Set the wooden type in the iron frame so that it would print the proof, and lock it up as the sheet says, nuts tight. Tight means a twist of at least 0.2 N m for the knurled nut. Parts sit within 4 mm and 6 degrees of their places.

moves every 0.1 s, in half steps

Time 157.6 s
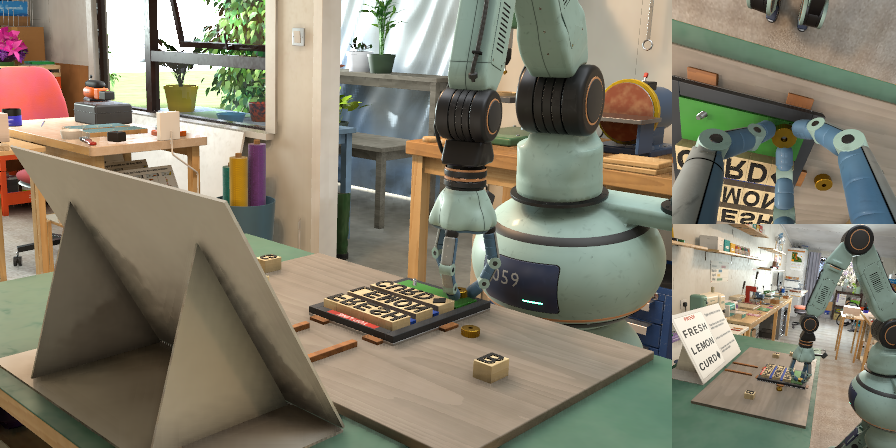C513 R545590540500600501538501408020t500482646i516509646m485509646e563446566

R500500500500616500500
R500498500500616500500
R500498500500618500500
R500500500500616500500
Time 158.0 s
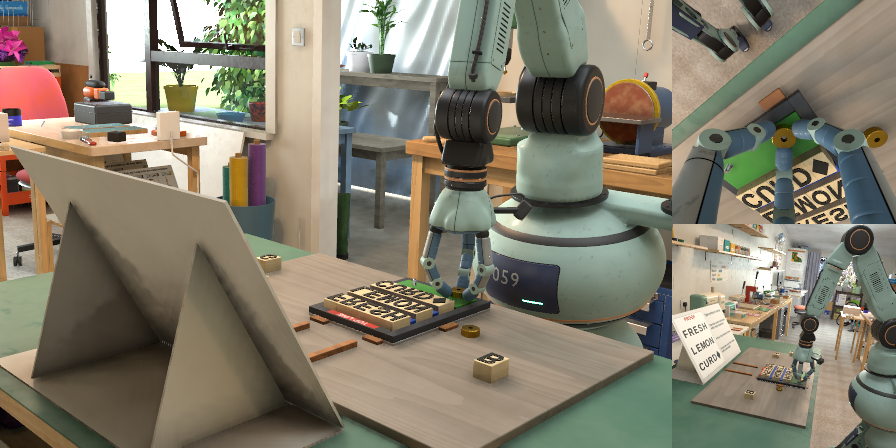C513 R545590540500600501452501412020t500482646i516509646m485509646e563446566

R500500500500616500500
R500498500498616501500
R500498500498616501500
R500498500500616500500
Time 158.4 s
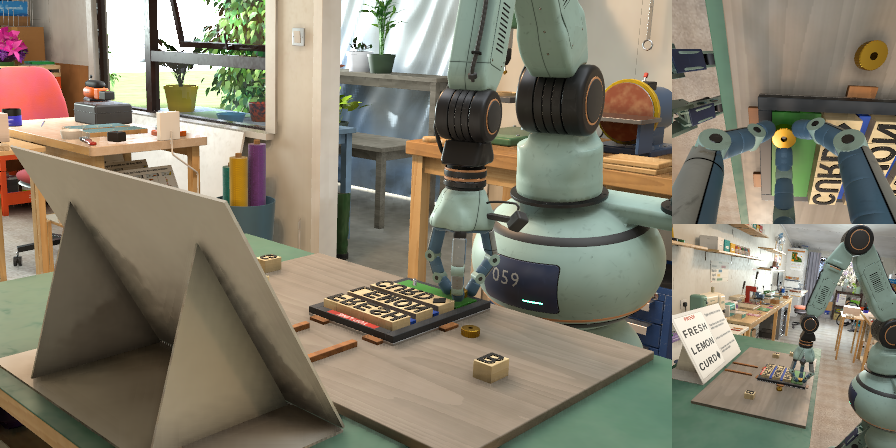C513 R545590540500600501404500471020t500482646i516509646m485509646e563446566

R500498500500616500500
R500500500500620500500
R500500500500618500500
R500498500500616500500
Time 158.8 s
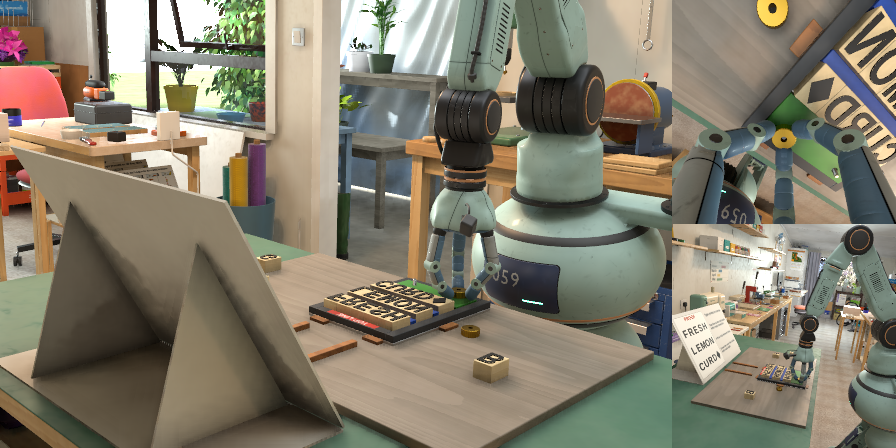C513 R545590541501600501424500565020t500482646i516508646m485509646e563447566

R500498500500616500500
R500498500500614500500
R500498500500616500500
R500498500500608500500t500505498i494496497m503496498
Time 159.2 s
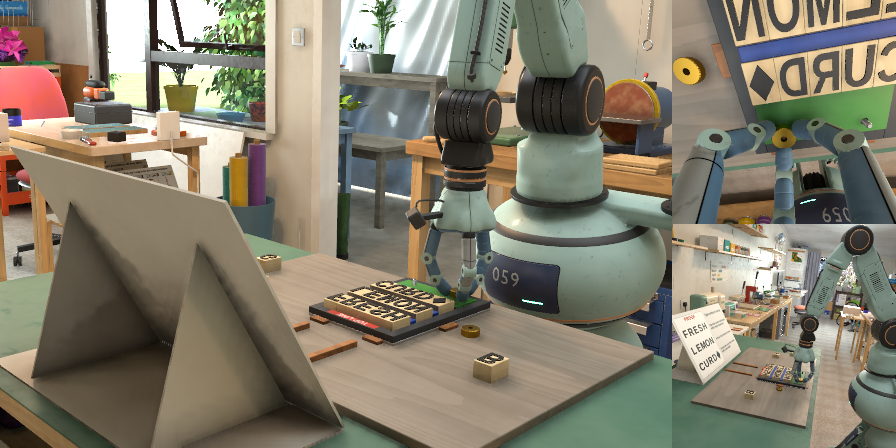C513 R545590540501600501503499600020t500482646i516508646m485509646e563446566

R500498500501572502500t500502499i498499499m501499499
R500498500501532502500t500499500i501501500m499501500
R500500500500512500500t500497500i503502500m498502500
Rt500497500m498501500
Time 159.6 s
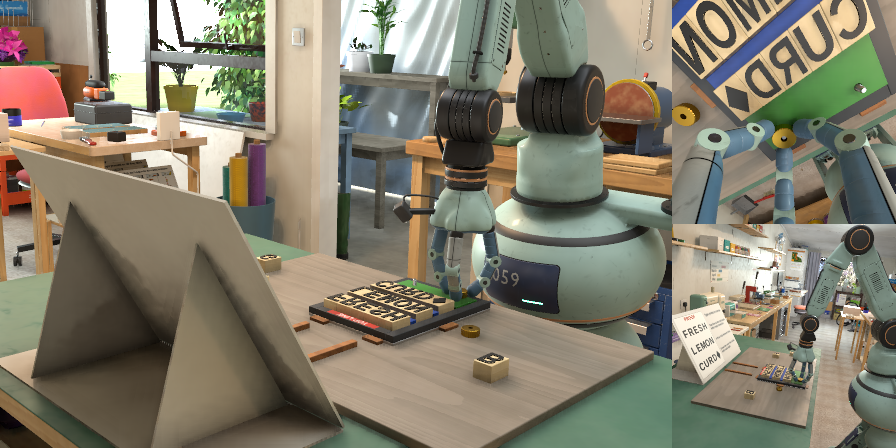C513 R545590540500600501537499593024t500480646i517509647m483510646e563446566

hold
Ri502501500
R500500500500490500500t500499500m498501500
R500500500500450500500i501501500
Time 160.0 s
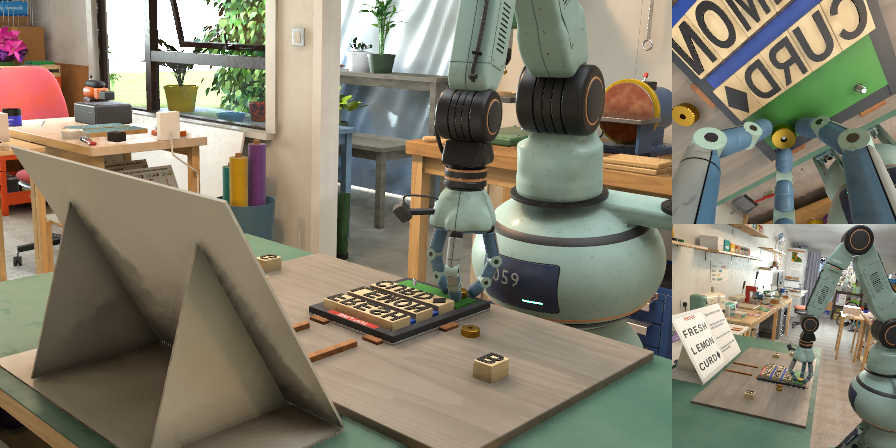C513 R545590540500600501535499594028t500478646i520511646m482511646e563446566

R500500500500406500500
R500500500500386500500
R500500500500382500500
R500500500500382500500
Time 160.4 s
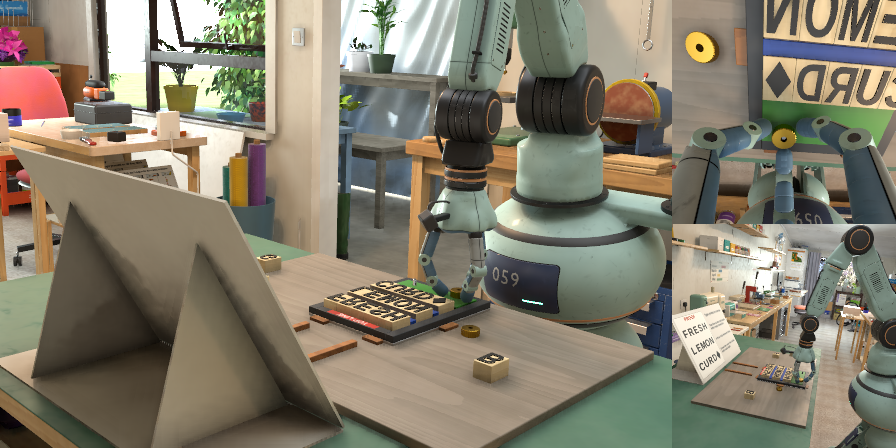C513 R545590540500600501468499595030t500477646i520511646m480511646e563446566

R500500500500382500500
R500500500500382500500
R500500500500384500500
R500500500502382499500
